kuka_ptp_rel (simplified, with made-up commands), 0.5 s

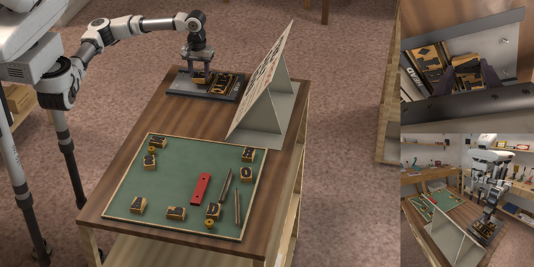R joints -95 95 81 93 85 99 92, 602 403 64, 1 0 -100, -100 1 -1, 49. Torso joints 611. Base. Camera 1181 -1363 1226, -25 75 -61, 96 28 -5

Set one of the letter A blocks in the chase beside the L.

PTP_REL {A1 -0.31, A2 -1.44, A3 1.56, A4 0.91, A5 1.43, A6 -1.53, A7 -0.28}
GRIP(39.9)
